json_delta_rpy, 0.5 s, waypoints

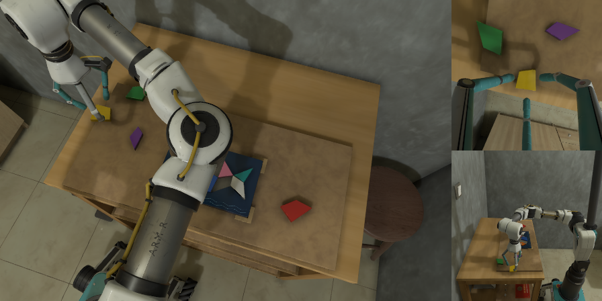R 530 179 55, 0 0 -100, -100 10 0, 55, tips 0 -34 199, 29 17 200, -29 17 200. Base. Camera 292 -288 734, 37 15 -92, 44 -90 3

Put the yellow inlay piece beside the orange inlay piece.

{"arm": {"position": {"x": 0.3, "y": -0.6, "z": -28.3}, "rotation": {"roll": 0.2, "pitch": -0.1, "yaw": -0.1}, "thumb": {"thumb_x": 0.0, "thumb_y": 0.7, "thumb_z": 0.0}, "index": {"index_x": 0.2, "index_y": 0.2, "index_z": 0.0}, "middle": {"middle_x": -0.1, "middle_y": 0.2, "middle_z": 0.0}}}
